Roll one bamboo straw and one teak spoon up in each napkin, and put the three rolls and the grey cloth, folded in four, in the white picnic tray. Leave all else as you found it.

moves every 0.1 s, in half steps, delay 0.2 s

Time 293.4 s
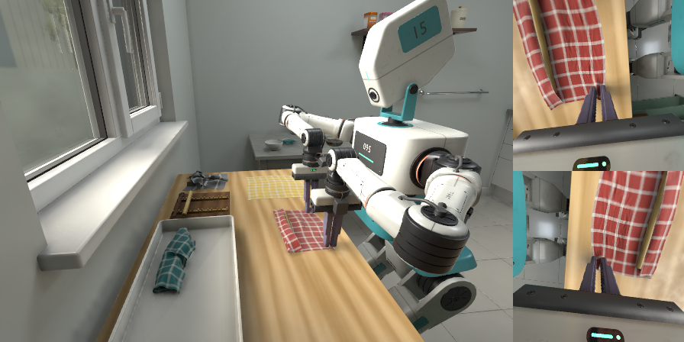C520 R547621469500600492400499491010e536548549 L552621420498600509600501510011e566563341

R496506500 L496506500
L496506500500500500500
R496506500
L496508500
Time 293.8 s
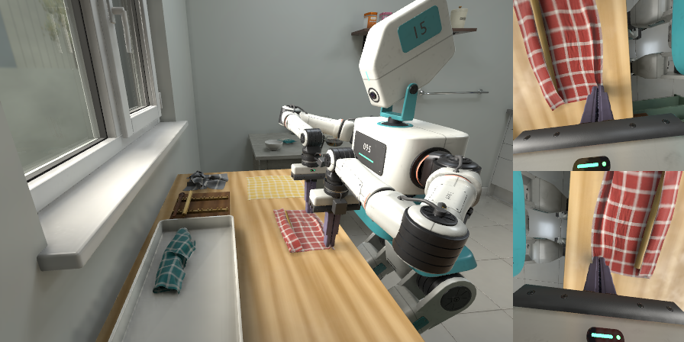C520 R547621469501600492400500491001e536548549 L552621420499600509600500510002e566563341

R496506502500500500506
L496506498
hold
hold
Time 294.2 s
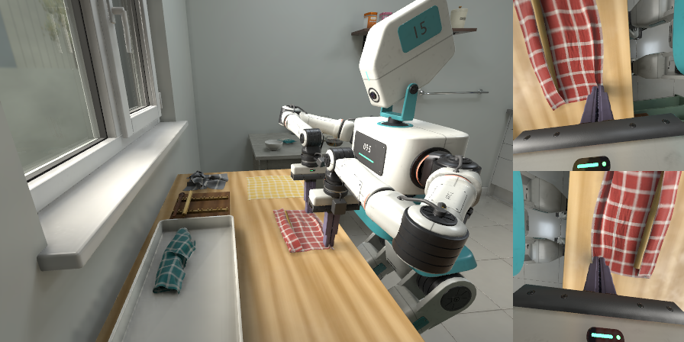C520 R546621469501600492400500490001e536548549 L551621420499600509600501510002e566563341

R498506500
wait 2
R496498502 L498500500
R496492502498500498500 L496492500500500498500
R496484500498500496500 L494484499
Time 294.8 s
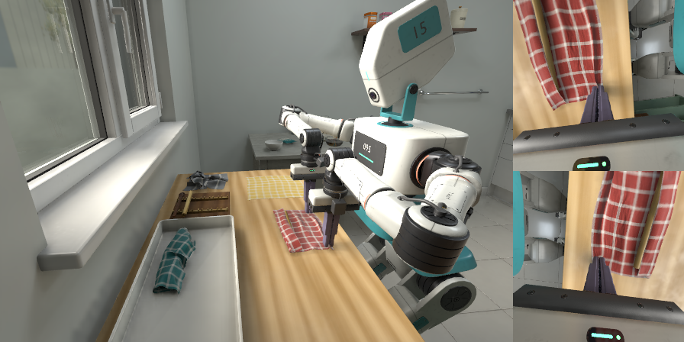C520 R546621469501600492400500490002e536548549 L551621420499600509600500510002e566563341

R496478500 L494478497500500498500
R494474501502500496500 L494476497500500496500
R492474501 L492476499500500496500
R488474499500500496500 L488474499500500496500
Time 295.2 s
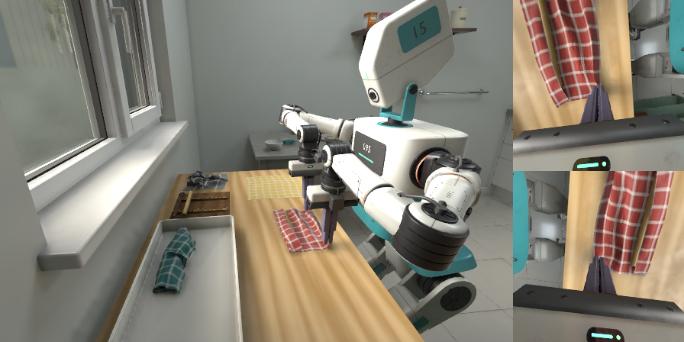C520 R545618469503600491400502490002e536547550 L550618419501600509599499510002e566562341

R486474499500500496500 L484472499501500494500
R480470498501500494500 L480470498501500494500
R476470498501500494500 L476470498501500494500
R474474498501500494500 L474474498501500494500
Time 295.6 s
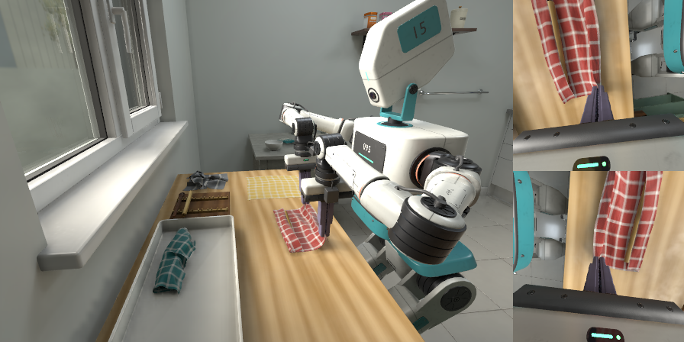C520 R542611469506599492401505491002e537545550 L547612419505599509599494510002e565559342

R472478497501500494500 L472478497499500494500
R470480497501500494500 L470482497501500494500
R470484497501500494500 L470484497501500494500
R468488497501500494500 L468486495501500494500
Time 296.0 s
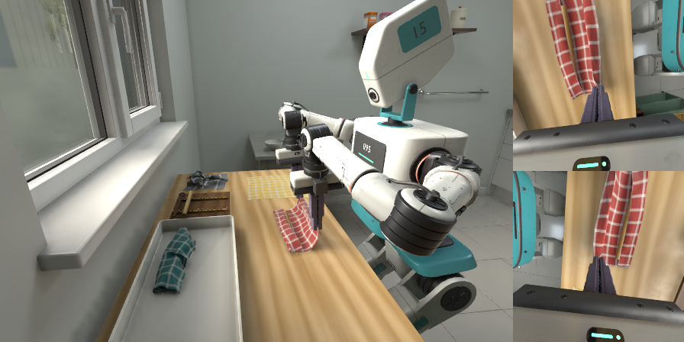C520 R536606469511599492401511491002e537544549 L541606419509599510599490510002e562557344

R466490497501500492500 L466490495501500492500
R466492497503500492500 L466494497501500492500
R466496497503500492500 L466496497501500492500e489484515
R466502497501500492500 L466500497501500492500e491474515
